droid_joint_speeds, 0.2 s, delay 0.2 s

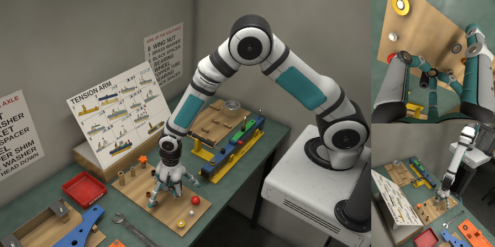R joints -28 45 110 0 24 51, 489 230 51, 1 0 -100, 92 -38 1, 22, tips 0 -21 132, 95 -31 143, 10 14 132, -11 15 132, -100 -32 140. Torso joints 834. Base. Camera -17 802 953, 49 -62 -61, -78 -63 2

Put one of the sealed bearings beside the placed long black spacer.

[0.41, -0.33, 0.35, 0.09, 0.00, -0.39, 0.95, 0.000, 0.000, 0.000, 0.000, 0.000, 0.000, 0.000, 0.000, 0.000, 0.000, 0.000, 0.000, 0.000, 0.000, 0.000, 0.000, 0.000, 0.000, 0.00]
